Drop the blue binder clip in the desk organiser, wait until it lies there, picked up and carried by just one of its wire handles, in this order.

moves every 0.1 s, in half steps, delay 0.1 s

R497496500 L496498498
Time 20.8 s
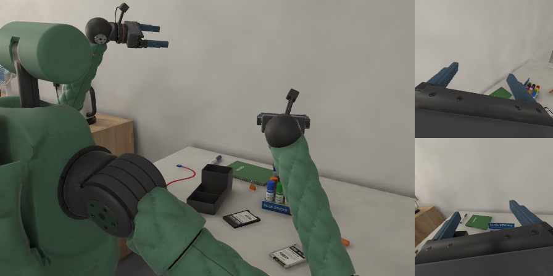C518 R561570522519507598598497481110e575659388 L466518596592507540534538414110e352615613

B497499500
B490497500
R496496495 B479494500
B469491500
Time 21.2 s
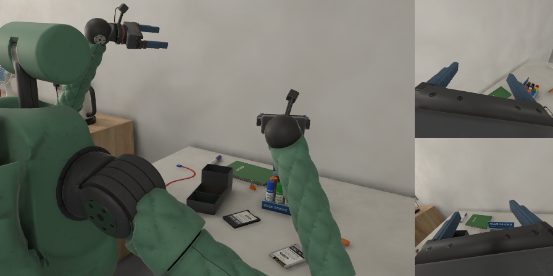C518 R561570520519507598598498481110e575659386 L465519593592507540534538414110e352615611

B460488500
B451486500
B444484500
L497496500 B440482500
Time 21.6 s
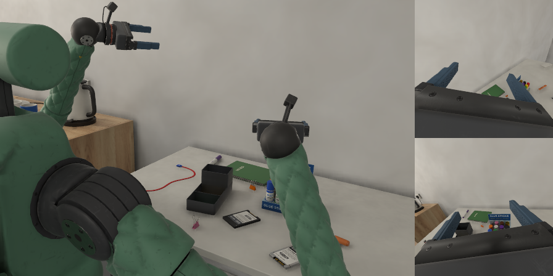C518 R555569501519507598598498481110e570659369 L460518574592507540534538414110e347614594

B436481500
B433481500
B435481500
B436481500
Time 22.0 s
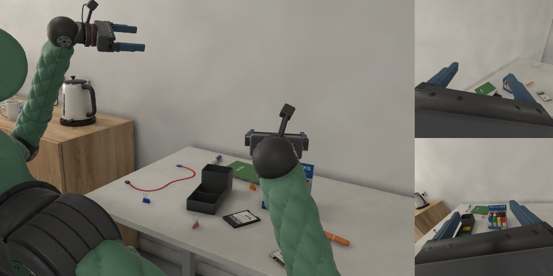C518 R548570473519507598598498481110e563659343 L452518546591507540534538414110e340614568

B442483500
B446484500
B454486500
B461489500
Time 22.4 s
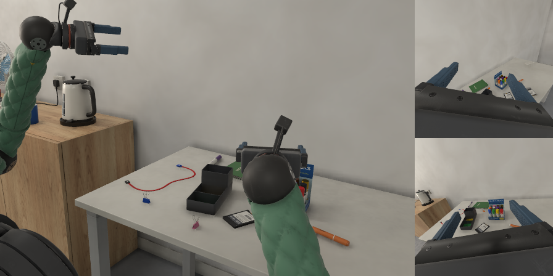C518 R542570449519507598598498481110e556659318 L446518522591507540534538414110e333615542

B471492500
B482495500
B492497500
hold
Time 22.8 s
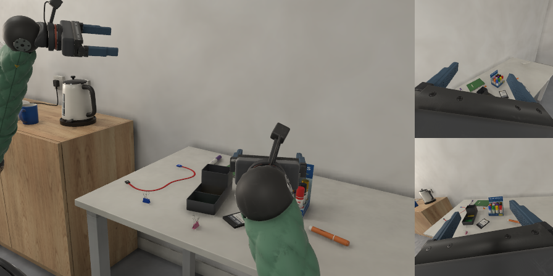C518 R538569438519507598598498481110e552659305 L443518511591507540534538414110e329615529

hold
hold
hold
L497520502497494502489
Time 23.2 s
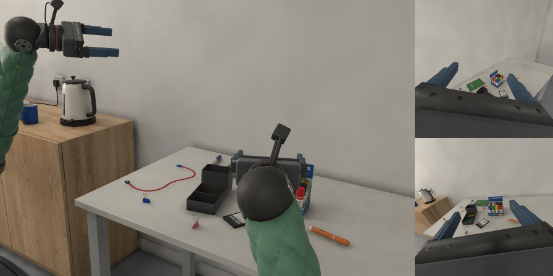C518 R539570438519507598598498481110e552659304 L443518511591507540534538414110e330615528

L502550512491488507478
R498498501 L504580517486482511500
L503598520483476514484
L502604516481474515500
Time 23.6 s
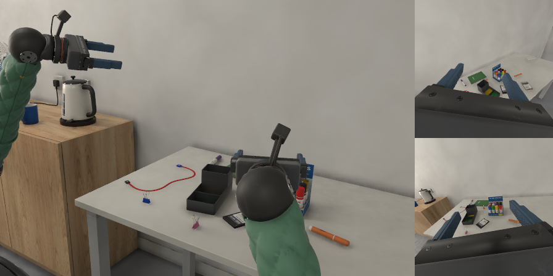C518 R539570438519507598598498481110e552659304 L444531514586516548541534415078e328618527

L501606514480474513490
L501606514480474513500
L501604514479476512489
L500604513479476512500
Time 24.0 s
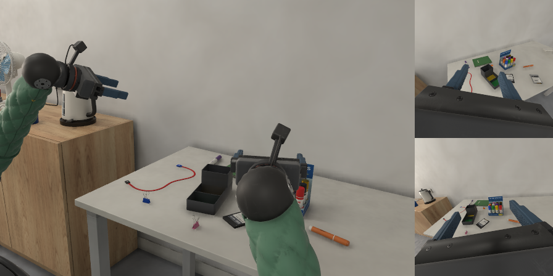C518 R539570438519507598598498481110e552659304 L445555518574532560553527420058e327625525

L499606511479474512489
L500604510477474510500e487516493
L502604512478474507489e464490500
L500602513478474507500e463474504
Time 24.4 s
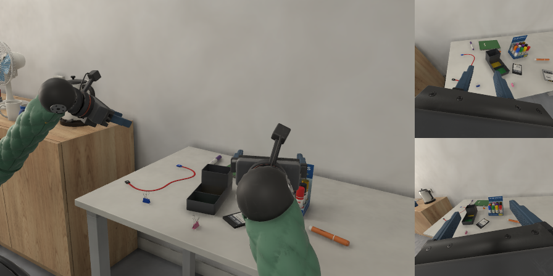C518 R539570438519507598598498481110e552659304 L446578520559547566566519427036e326632523

L500606513476476509500e470476504
L503606513475476507500e474474506
L504602515475476504500e481476505
L505600519475474504500e494492502
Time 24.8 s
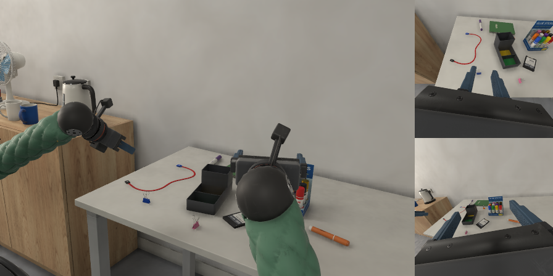C518 R539570438519507598598498481110e552659304 L447601523544561566578511438034e318626524

L505600522477474503497e505514496
L507600525477476503500e506510498
L510596528477478500500e506516495
L511578530484484500500e509524493
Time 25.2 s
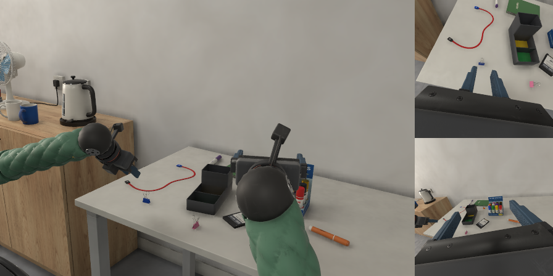C518 R539570438519507598598498481110e552659304 L449623529530573562588503453031e318626524

L512566528490492500500e508530491
L510546525
L508528519
L503512510502500499500
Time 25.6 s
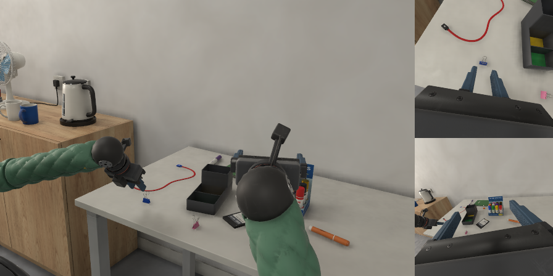C518 R539570438519507598598498481110e552659304 L451636535527577558591500458031e318630522

L500504503
hold
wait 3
L496496498
L496494498
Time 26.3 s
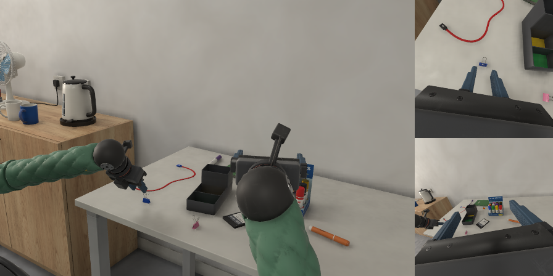C518 R539570438519507598598498481110e552659304 L452638536527576559591500458031e318631522

hold
hold
hold
L503518510500498500500
L509536521
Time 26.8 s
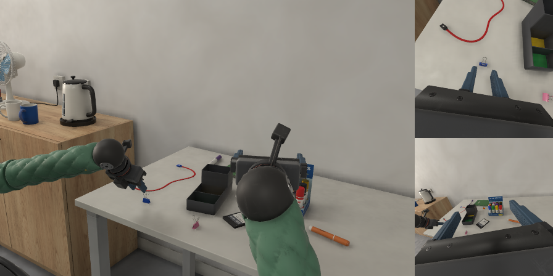C518 R539570438519507598598498481110e552659304 L452637536527576559591500458031e318631522

L510540525500498500500
L508532527500498500500
L505524519
L503512510
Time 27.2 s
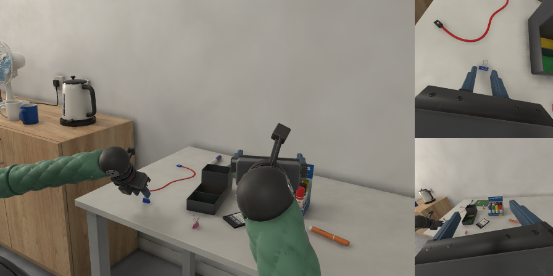C518 R539570438519507598598498481110e552659304 L454645541526577559592500460031e319634521

L501504504
hold
hold
L497496500500500500469
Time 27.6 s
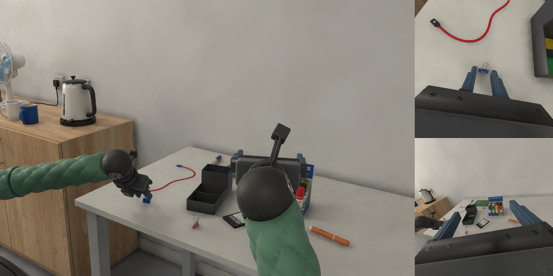C518 R539570438519507598598498481110e552659304 L455648542526577559592500460031e319635521

hold
hold
hold
L497496500
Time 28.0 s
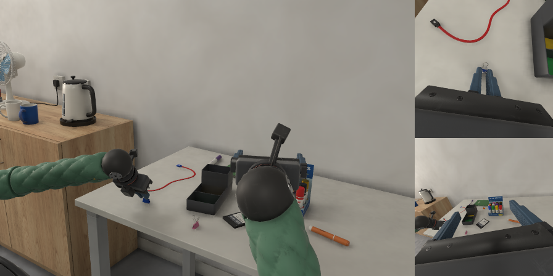C518 R539570438519507598598498481110e552659304 L455647542525577559592501460011e319635521

L497486500
L499472498
L500456497
L503444498
L510440500
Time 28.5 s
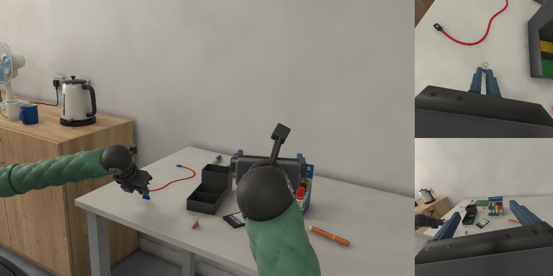C518 R539570438519507598598498481110e552659304 L455643542525577559592500460011e320633522

L513446500
L509468498
hold
hold
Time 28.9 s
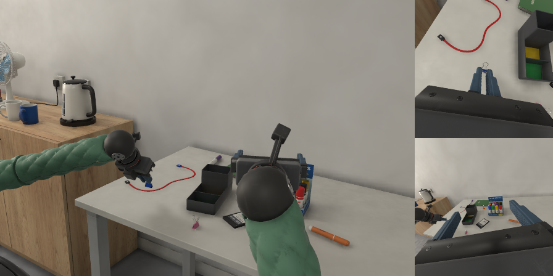C518 R539570438519507598598498481110e552659304 L457633542525577559592501460011e325629524

hold
L522488495502504499500
L549478491502510499500e546490507
L580474488502516499500e570488508
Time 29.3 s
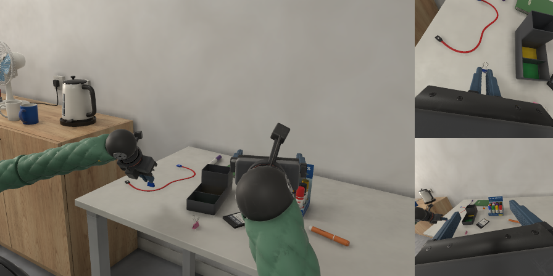C518 R539570438519507598598498481110e552659304 L461631541527576559591500458011e326629524

L600476484502520499500e585490507
L607486481502520499500
L607490481502520496500
L609502480502522496500
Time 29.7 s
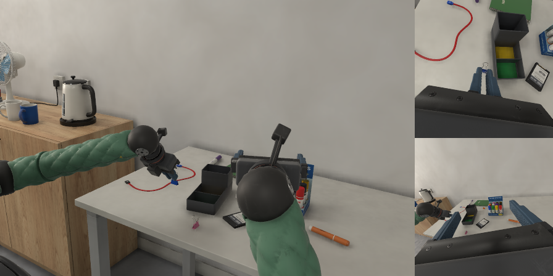C518 R539570438519507598598498481110e552659304 L482628538535576555584501446011e343626525

L603516482503522498500
L578534486503520498500
L551548490500516497500
L523552494500510497500
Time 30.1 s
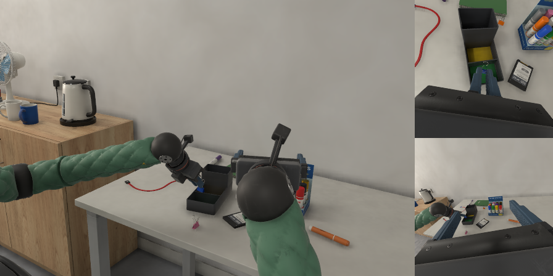C518 R539570438519507598598498481110e552658304 L502633535544575550575501434011e358628524

L509550495502506499500
L500538497
L500524500
L497512500
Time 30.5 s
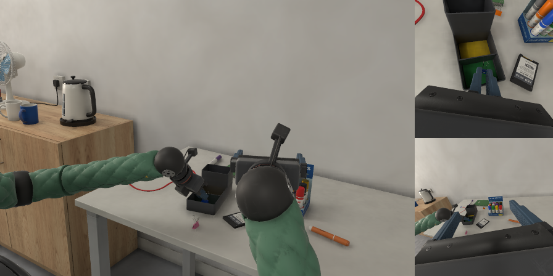C518 R539570438519507598598498481110e552658304 L505643535546574549573501431011e358633522

hold
L497498500
hold
L499498498499500498515
hold
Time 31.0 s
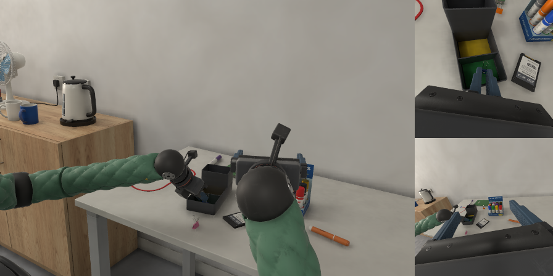C518 R539570438519507598598498481110e552658304 L505645535546574549573500431011e358634521

L497496500500500500500
hold
L497494500
L493478495
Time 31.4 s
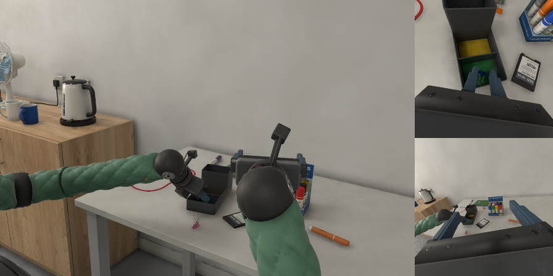C518 R539570438519507598598498481110e552658304 L505644535546574549573500431026e358634521

L487456487
L477432477
L468416467500500500540
L459410458500500500540
